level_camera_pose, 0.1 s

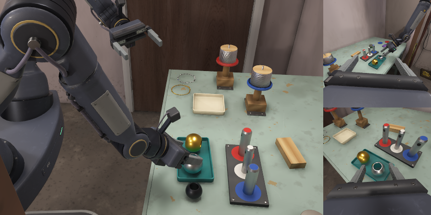R 66 583 607, 62 63 46, 60 0 -80, 68. L -62 414 889, 53 18 -83, -85 12 -52, 110. Camera 1464, 0 58 81, 100 1 0
R516646402562563546560500420068 L485604472553518417415512448110

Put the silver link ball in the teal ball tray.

R511636398562563547560500420108
